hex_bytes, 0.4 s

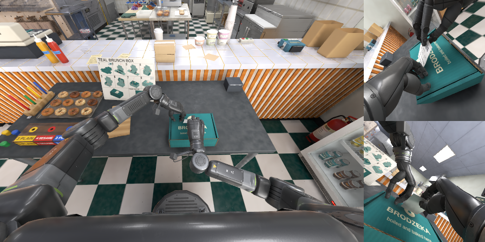R 46 493 388, 1 53 85, -8 -85 53, 0, tips 15 38 124, 21 50 125, 4 51 125, -13 47 121, -28 49 110. L -26 553 452, 3 100 0, -100 3 -7, 20, tips 15 -29 124, 21 -64 125, 4 -64 125, -12 -65 122, -27 -67 109. Base. Head -1 51. Camera 657, 0 78 62, 100 0 0

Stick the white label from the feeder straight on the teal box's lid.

7F98697AA8008197F1FFF80080080080080080080080080080080080080080080080080C7F8800800800CB3800800800800800800800800800800800800800800800800800800800800
